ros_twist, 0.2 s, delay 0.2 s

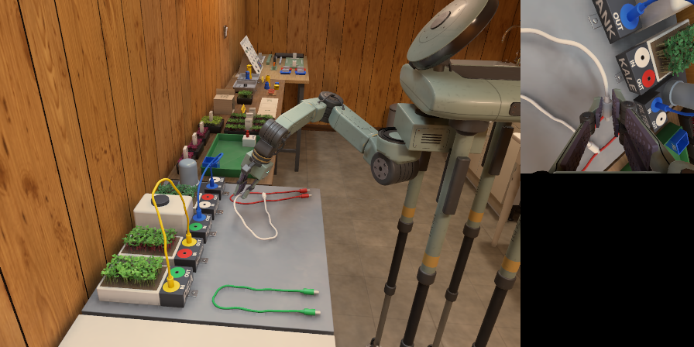R 707 0 92, 40 -9 -91, 81 -43 40, 14. Base. Camera 560 1157 751, 7 -89 -45, -100 -9 2

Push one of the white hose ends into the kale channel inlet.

twist: {linear: {x: 0.030, y: 0.025, z: 0.022}, angular: {x: 0.55, y: -0.41, z: -1.20}}
gripper: {position: 0.000}
cmd_vel: {linear: {x: 0.000, y: 0.000}, angular: {z: 0.00}}
